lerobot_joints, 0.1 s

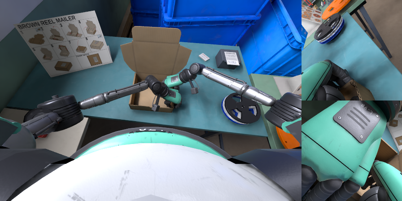R joints 39 41 -66 83 90 -52 -66, 414 -107 29, -1 1 -100, 4 100 1, 61, tips 15 9 125, 21 84 125, 4 84 126, -12 84 122, -28 87 109. L joints 38 17 -75 86 64 -51 -39, 322 -119 36, 0 -4 -100, 9 100 -4, 4, tips 16 -38 121, 21 -56 123, 5 -57 123, -12 -58 120, -28 -61 109. Torso joints 389. Base. Head 0 63. Camera 69 0 626, 44 0 -90, 0 -100 0
{"right_j1.pos": 39.2, "right_j2.pos": 40.8, "right_j3.pos": -66.0, "right_j4.pos": 82.9, "right_j5.pos": 89.7, "right_j6.pos": -52.3, "right_j7.pos": -65.6, "right_grip.pos": 63, "right_thumb_x.pos": 15.2, "right_thumb_y.pos": 8.7, "right_thumb_z.pos": 124.6, "right_index_x.pos": 21.0, "right_index_y.pos": 84.4, "right_index_z.pos": 125.3, "right_middle_x.pos": 3.9, "right_middle_y.pos": 84.2, "right_middle_z.pos": 125.6, "right_ring_x.pos": -12.2, "right_ring_y.pos": 84.5, "right_ring_z.pos": 121.7, "right_little_x.pos": -27.7, "right_little_y.pos": 87.0, "right_little_z.pos": 109.0, "left_j1.pos": 37.8, "left_j2.pos": 16.6, "left_j3.pos": -74.8, "left_j4.pos": 86.1, "left_j5.pos": 63.7, "left_j6.pos": -50.6, "left_j7.pos": -39.4, "left_grip.pos": 4, "left_thumb_x.pos": 16.2, "left_thumb_y.pos": -37.9, "left_thumb_z.pos": 120.6, "left_index_x.pos": 21.4, "left_index_y.pos": -55.9, "left_index_z.pos": 123.0, "left_middle_x.pos": 4.8, "left_middle_y.pos": -57.1, "left_middle_z.pos": 122.5, "left_ring_x.pos": -12.0, "left_ring_y.pos": -58.0, "left_ring_z.pos": 120.3, "left_little_x.pos": -27.8, "left_little_y.pos": -60.5, "left_little_z.pos": 108.8, "t1.pos": 388.8, "forward.pos": 0.0, "left.pos": 0.0, "turn_left.pos": 0.0, "pan.pos": 0.1, "tilt.pos": 63.1}

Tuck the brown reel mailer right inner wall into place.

{"right_j1.pos": 39.2, "right_j2.pos": 40.8, "right_j3.pos": -66.0, "right_j4.pos": 82.8, "right_j5.pos": 89.7, "right_j6.pos": -52.3, "right_j7.pos": -65.6, "right_grip.pos": 63, "right_thumb_x.pos": 15.0, "right_thumb_y.pos": 9.3, "right_thumb_z.pos": 124.5, "right_index_x.pos": 21.0, "right_index_y.pos": 84.0, "right_index_z.pos": 125.3, "right_middle_x.pos": 4.0, "right_middle_y.pos": 84.4, "right_middle_z.pos": 125.6, "right_ring_x.pos": -12.2, "right_ring_y.pos": 84.7, "right_ring_z.pos": 121.7, "right_little_x.pos": -27.7, "right_little_y.pos": 86.9, "right_little_z.pos": 109.0, "left_j1.pos": 37.8, "left_j2.pos": 16.4, "left_j3.pos": -74.8, "left_j4.pos": 85.9, "left_j5.pos": 63.6, "left_j6.pos": -50.6, "left_j7.pos": -39.4, "left_grip.pos": 0, "left_thumb_x.pos": 18.2, "left_thumb_y.pos": -62.9, "left_thumb_z.pos": 109.5, "left_index_x.pos": 19.7, "left_index_y.pos": -34.0, "left_index_z.pos": 113.9, "left_middle_x.pos": 4.7, "left_middle_y.pos": -46.7, "left_middle_z.pos": 120.0, "left_ring_x.pos": -11.8, "left_ring_y.pos": -56.8, "left_ring_z.pos": 119.7, "left_little_x.pos": -27.7, "left_little_y.pos": -54.6, "left_little_z.pos": 108.8, "t1.pos": 388.8, "forward.pos": 0.0, "left.pos": 0.0, "turn_left.pos": 0.0, "pan.pos": 0.1, "tilt.pos": 63.1}
